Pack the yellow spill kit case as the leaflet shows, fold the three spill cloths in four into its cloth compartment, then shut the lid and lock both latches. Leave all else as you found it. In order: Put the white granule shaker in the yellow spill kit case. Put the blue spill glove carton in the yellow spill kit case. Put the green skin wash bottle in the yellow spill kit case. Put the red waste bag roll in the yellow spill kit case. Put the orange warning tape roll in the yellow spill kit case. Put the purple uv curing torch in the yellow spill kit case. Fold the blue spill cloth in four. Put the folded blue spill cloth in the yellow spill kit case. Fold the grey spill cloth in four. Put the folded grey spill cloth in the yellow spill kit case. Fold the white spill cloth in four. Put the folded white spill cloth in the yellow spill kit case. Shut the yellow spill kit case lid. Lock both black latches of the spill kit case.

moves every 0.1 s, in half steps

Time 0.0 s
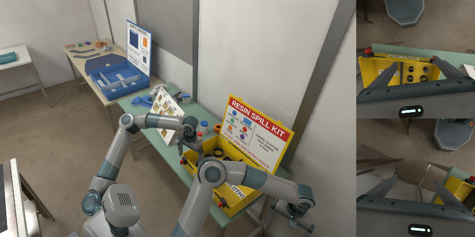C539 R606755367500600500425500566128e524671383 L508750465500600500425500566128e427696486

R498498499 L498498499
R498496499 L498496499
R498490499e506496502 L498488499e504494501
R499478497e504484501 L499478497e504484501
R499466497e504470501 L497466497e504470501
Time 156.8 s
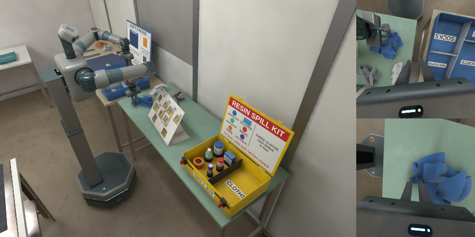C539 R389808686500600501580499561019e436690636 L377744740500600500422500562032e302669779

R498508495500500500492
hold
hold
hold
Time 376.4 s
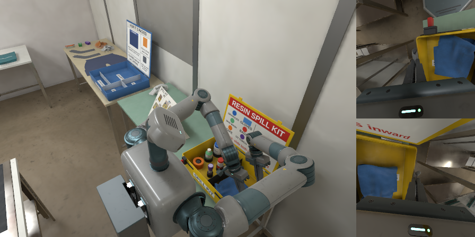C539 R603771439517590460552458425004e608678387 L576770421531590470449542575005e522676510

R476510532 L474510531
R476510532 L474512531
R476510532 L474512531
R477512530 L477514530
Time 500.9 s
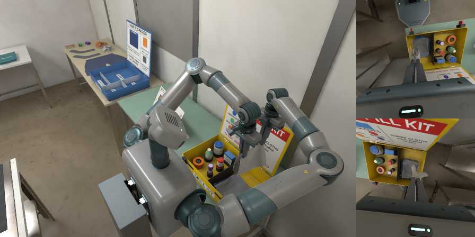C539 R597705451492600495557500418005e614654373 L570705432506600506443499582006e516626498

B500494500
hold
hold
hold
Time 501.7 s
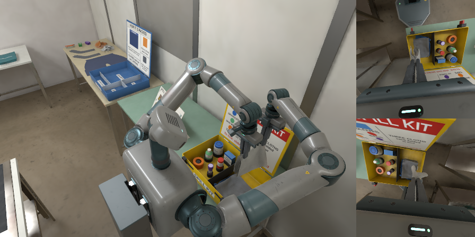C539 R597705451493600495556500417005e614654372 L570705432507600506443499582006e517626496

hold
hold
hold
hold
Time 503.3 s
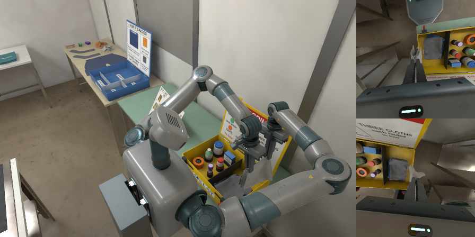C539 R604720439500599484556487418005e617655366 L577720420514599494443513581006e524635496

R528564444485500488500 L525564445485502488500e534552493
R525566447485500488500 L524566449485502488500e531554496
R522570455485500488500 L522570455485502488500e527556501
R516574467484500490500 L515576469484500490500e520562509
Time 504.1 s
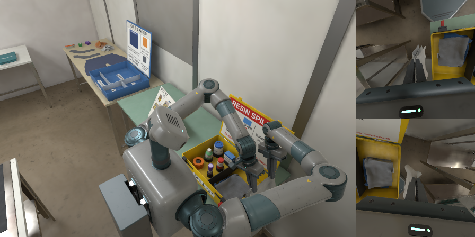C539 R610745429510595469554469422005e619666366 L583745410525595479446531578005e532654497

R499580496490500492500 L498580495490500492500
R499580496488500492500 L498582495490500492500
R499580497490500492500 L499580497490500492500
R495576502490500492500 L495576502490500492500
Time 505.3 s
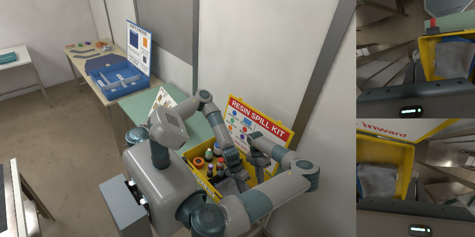C539 R604770438517590460551457425005e613682385 L577770419531590470449542575005e525677510

R473510535 L473512535
R473510535 L473510535
R473510535 L473510535
R474512533 L473512535
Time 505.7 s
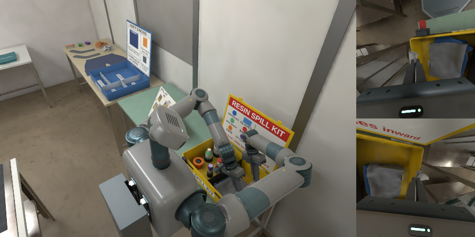C539 R600772444517590460551457425005e609684391 L573772425531590470449542575005e520679516

R474512533 L474514533e470504526
R476514532 L474516531e470504526
R476516532 L477516530
R478520528 L477520530
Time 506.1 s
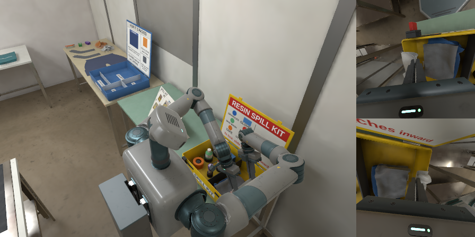C539 R596774449517590460551457425005e605686397 L569775431531590470449542575005e514680520

R478520528 L478520528
R480522527 L478522526
R480520527 L478522526
R480520527502500501500 L478522528502500501500
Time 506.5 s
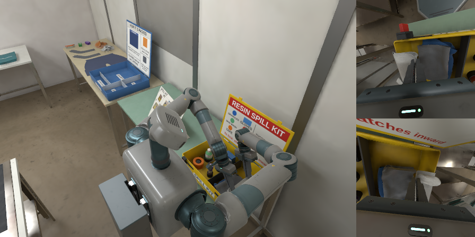C539 R592778454517590460551457425005e602690402 L565778436531590470449542575005e510682524

R478520528504500501500 L478520528
R478520528 L478518528504500501500
R478520528506500502500 L478518528503500503500
R478520528 L478520528505500504500e483498511
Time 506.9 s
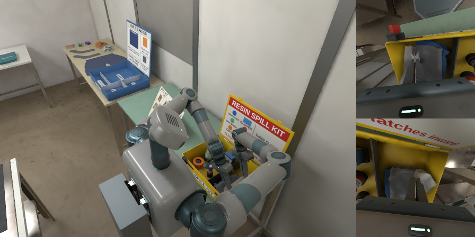C539 R589782459516591462551459424005e598693406 L562782441530591472448540576005e505684526

R478520528505498504500 L478522528505500504500e487498508
R480522527505498504500 L478522526505500504500e487500508
R480522527507500505500 L479522524505500504500e489500507
R481522525508500503500 L479522524507500505500
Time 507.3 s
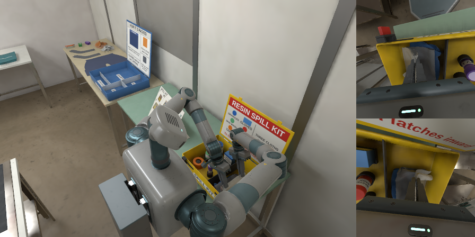C539 R586786464514592464553463424005e595696409 L558786446528592474447537576005e503684528

R481522525507500505500 L481522523507500505500
R482520521507500505500 L482522521507500505500
R485518520507500505500 L483520519507500505500
R486516516 L486518516
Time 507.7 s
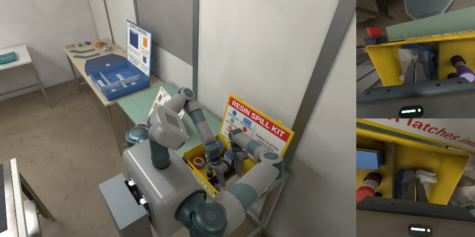C539 R583789468511594468554467422005e593698411 L555789450526594478447533578005e501685529

R489514513506500502500 L489514513506500502500
R490510509 L490510509
R494506504 L494506506
R495502502502500501500
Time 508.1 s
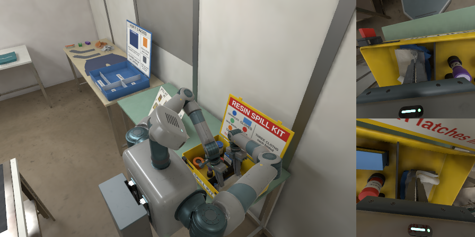C539 R581791470511595469554469422005e592700412 L554791452525595479446531578005e501686529

R498500499
hold
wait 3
R502498494 L499498496
L502498494
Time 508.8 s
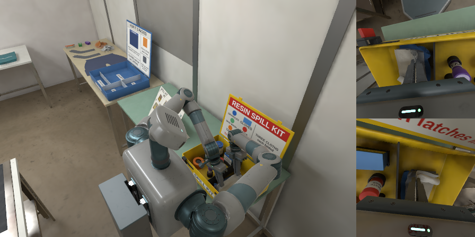C539 R581792470510595470554469422005e592700412 L554791452525595480446531578005e501686529

R502496494
hold
hold
hold
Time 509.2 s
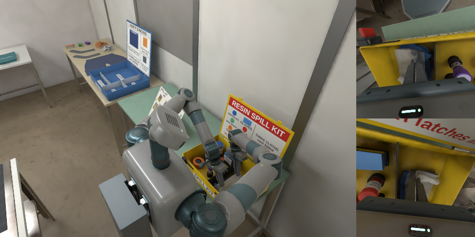C539 R582791470510595470554469422005e592700411 L555791452525595480446531578005e501686529

R499498497500500500525 L499498497500500500525
hold
hold
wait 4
R499496497 L497496497
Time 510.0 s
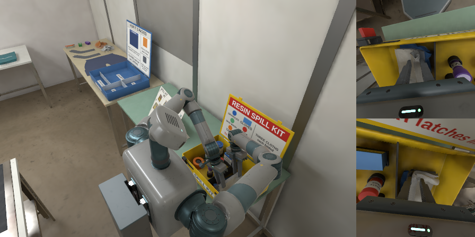C539 R582791470510595470554469422030e592700411 L555791452525595479446531578030e501686529

R498490499 L496490499
R495480502 L493482502
R492470506 L492472506
R488460511 L489460509
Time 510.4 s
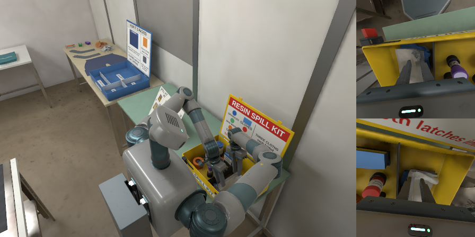C539 R581788471510595470554469422030e592699412 L554788452525595479446531578030e500684530

R487450513 L487450513
R487444514 L488444515501500503500e482446509
R489440513 L489442513e482440509
R490432509503500503500 L491432507503500503500e491428501
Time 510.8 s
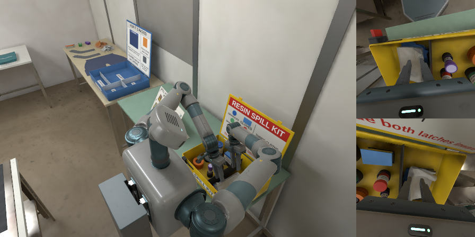C539 R579780474510595470554469422030e591694414 L552780455524595480446531578030e496676531

R497420503507500505500 L495422502507500505500
R502404494512500508500 L499404496512500508500
R506392487516500510500 L506394487516500510500
R508388484517502512500 L508388484517500512500e535390453
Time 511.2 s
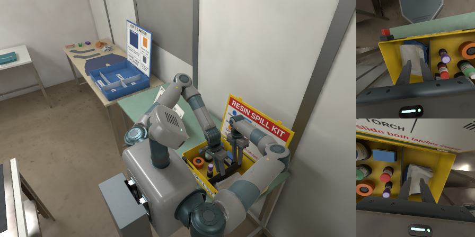C539 R579764474506597476555477420030e596685409 L552764455521597486445524580030e498662529

R508392484515500512500 L507392481517500512500e532392450
R505412487511500510500 L505412485513500511500
R501436490508500507500 L504436489510500508500
R500464494 L502464494
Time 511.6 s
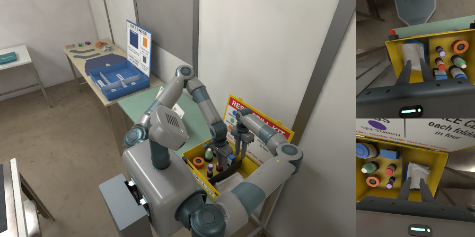C539 R580751472501599483556485418030e602677402 L553750453515599493444514581030e502646522

hold
R501494498
hold
hold
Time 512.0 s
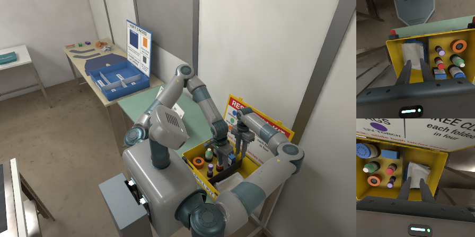C539 R580750472501599483556486418030e603676401 L553749453515599494444514582030e503645521

hold
R499494496 L497494497
R499482496e500486500 L499484497e502486501
R499464497e500468500 L499466497e502468501
R499444497e499450502 L499446497e503450499
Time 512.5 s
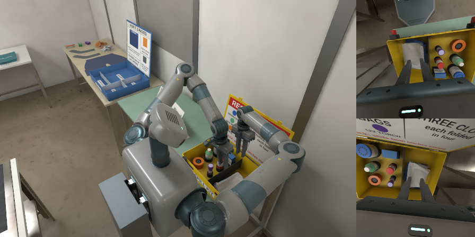C539 R580746472501599483556486418030e603674401 L553746453515599493444514582030e502642521

R497432497e499440502 L497432497e498440499
R497428497e499438502 L497428497e496438501
R499432497e499440502 L499432497e497442501
R499438497e499444502 L499438496e502446501
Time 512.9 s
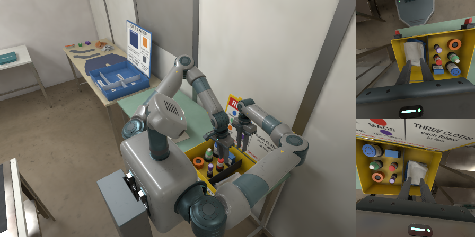C539 R580735472501599483556486418030e603663401 L553735453515599494444514582030e502632521

R501446498e499446502 L501444496e504448501
R499456497e499454502 L501456496e506456500
R499472496 L499474497e506472500
Le504490501
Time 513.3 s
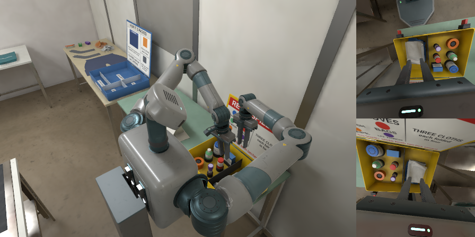C539 R580728472501599483556486418030e603655401 L553728453515599493444514581030e503624520

hold
hold
L499496497
hold
hold
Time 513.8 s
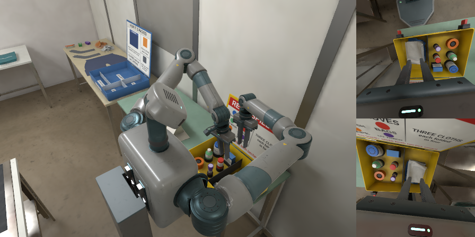C539 R580728472501599483556486418030e603655401 L553728453515599493444514582030e503623521

R502496494501502503515 L496500499500500500510
R506494489505506504500 L492504504502500501500
R515492482507514509500 L484512509
R522490472511520512500 L478518516501500503500
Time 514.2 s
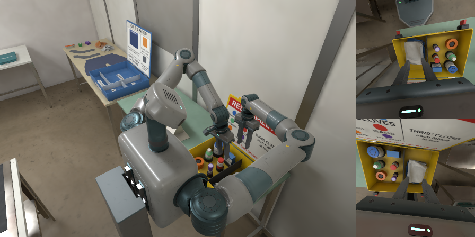C539 R582728470497599486552489416045e605655399 L552729454514599494444513582040e502624521

R531486464513526517500 L469522521501500504500
R536484457514530520500 L464526526502500505500
R540482457516532520500 L460528529502500505500
R541482455516534522500 L460532531502500505500
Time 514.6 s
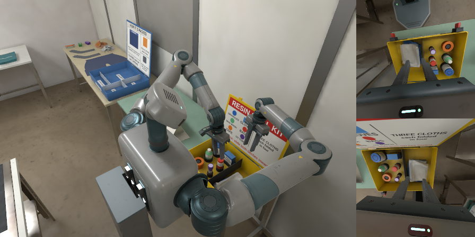C539 R588725464485599495538501408045e612657385 L546734459512599495443511582040e498627525

R541482455516534522500 L457532532502500505500e474520521
R543480456517534523500 L457532532502500505500
R543480456517534523500 L457530532502500505500
R543480456517534523500 L460530531502500505500
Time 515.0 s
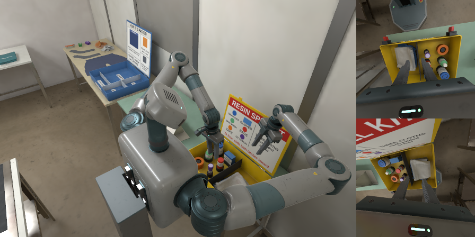C539 R595723457473596509518514403045e619660368 L540740464509599496443509582040e494630528

R542480457516534522500 L460530531e466538526
R544480458516534522500 L459532532504500506500e464550530
R544480458516534520500 L457532534e460550529
R543480460516534520500 L458532534504500506500e464542526
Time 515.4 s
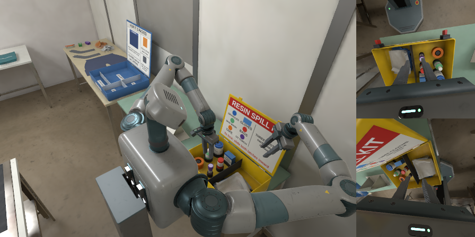C539 R603720451464590524497524403045e623664351 L533745470506600497443506582040e488637533

R544480458518534521500 L459530532e457544525
R544480458517534523500 L460530531502502505500e455554525
R546478459517536523500 L457530532502500505500
R547478461516534522500 L457530532502500505500
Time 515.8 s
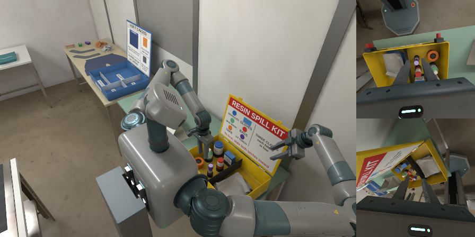C539 R611716444460582540474532409045e623668335 L527750475504600498443503582040e480644537

R547478468516534522500 L455530531502500505500e456540517
R547480474516534522505 L454530529502500505500e454546516
R546480484515532524500 L455528527502500505500e449544518
R542482494514530526500 L455526527e453530513
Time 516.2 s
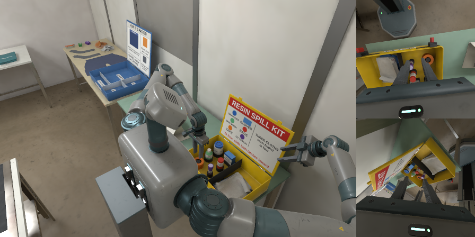C539 R619713440459573554453534419050e622671323 L520755480501600500443501582040e472651540

R537480502512524532500 L456524523e457526508
R533484507508520537500 L457522521e450528510
R530484512508516539500 L458520517e446538509
R528486516507514541500 L458518517e444534508
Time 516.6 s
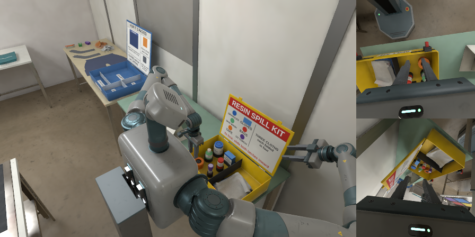C539 R625711442452561563438527426050e621676321 L513759484500600500443500582040e463656542

R526484522507514541500 L458518517e447528507
R528484524507514541500 L456516517
R531484528507514541500 L455516514
R530484529507514541500 L456516512e447526501
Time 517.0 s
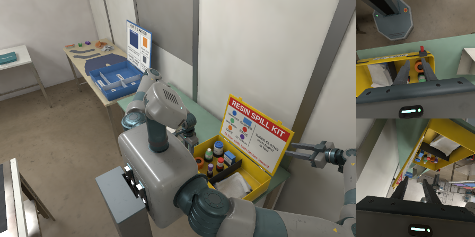C539 R630709446444546569428514432050e621680326 L506762486500600500443500582040e454660543

R531486532506514542500 L456518512e443532499
R531484532507514541500 L455516514e442530497
R531486532507514541500 L455518514
R531484532505514540500 L456516512
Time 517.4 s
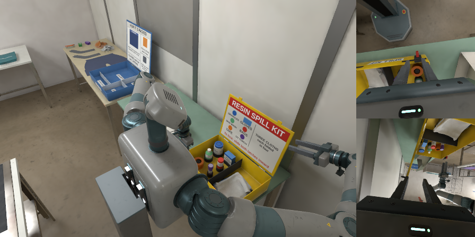C539 R635706451441530575421498438050e621685334 L499765489500600500443500582040e443664543

R530484529506514538500 L458514511
R528486524505512534500 L463512508
R519490517504510525500 L472510507
R513492511503506516500 L482506504
